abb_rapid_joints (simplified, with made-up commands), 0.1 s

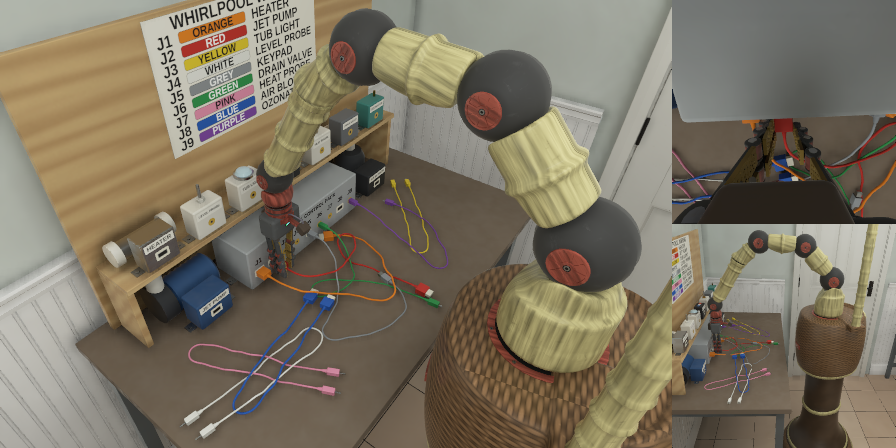R joints 18 43 33 73 0 30 -3, 631 -194 901, 0 0 -100, -25 -97 0, 27. Torso joints 413. Base. Camera 147 568 1777, 31 -70 -64, -92 -40 -1
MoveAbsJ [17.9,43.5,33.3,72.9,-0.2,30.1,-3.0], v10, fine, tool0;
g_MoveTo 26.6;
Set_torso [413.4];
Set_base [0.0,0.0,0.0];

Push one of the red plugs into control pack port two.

MoveAbsJ [17.9,43.9,33.0,72.3,-0.2,30.6,-3.0], v30, fine, tool0;
g_MoveTo 0.0;
